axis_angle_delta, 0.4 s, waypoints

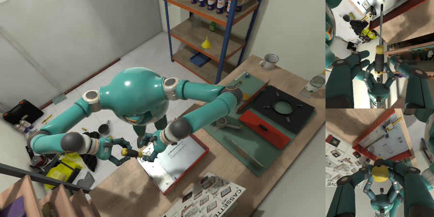R 424 -10 272, -3 59 -81, -100 -3 2, 23, tips 0 -21 144, 12 18 146, -12 20 146. L 421 69 271, 0 -70 -71, 100 1 -1, 46, tips 0 32 145, 12 -31 147, -12 -31 146. Base. Camera 682 220 972, -55 -7 -83, 8 99 -13

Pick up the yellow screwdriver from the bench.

right position: 0.0 0.0 0.0; gripper: 0.9; thumb: 0.0 2.6 -1.3; index: 0.0 -2.2 -0.9; middle: 0.0 -2.1 -0.8
left gripper: 4.5; thumb: 0.0 0.0 0.0; index: 0.0 0.0 0.0; middle: 0.0 0.0 0.0
base: -1.5 -1.0 0.7
